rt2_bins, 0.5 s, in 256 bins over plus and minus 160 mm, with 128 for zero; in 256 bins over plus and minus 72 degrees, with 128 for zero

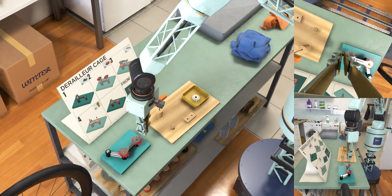R 669 -487 113, -2 1 -100, 97 23 -1, 6. Camera 1329 122 1385, -48 -43 -77, -68 74 1

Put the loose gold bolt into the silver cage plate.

0 152 121 122 128 128 152 255
